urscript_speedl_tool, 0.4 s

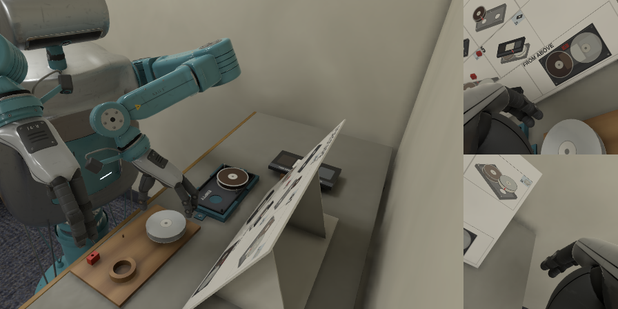R -217 333 365, 0 100 0, 70 0 -71, 96, tips 15 -12 123, 21 106 124, 4 106 125. L -119 490 558, 0 100 1, -99 0 12, 87, tips 15 4 124, 21 -98 125, 4 -98 125. Base. Camera 1416, 2 53 85, 100 -5 0

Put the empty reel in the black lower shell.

speedl(in_tool([0.000, 0.000, 0.000, 0.00, 0.00, 0.00]), a=5) # right
rq_move(0) # right
set_thumb([0.000, 0.000, 0.000]) # right
set_index([0.000, 0.000, 0.000]) # right
set_middle([0.000, 0.000, 0.000]) # right
speedl(in_tool([0.011, 0.008, 0.004, 0.00, 0.01, -0.07]), a=5) # left
rq_move(25) # left
set_thumb([0.000, 0.000, 0.000]) # left
set_index([0.000, 0.000, 0.000]) # left
set_middle([0.000, 0.000, 0.000]) # left
set_base([0.000, 0.000, 0.000])
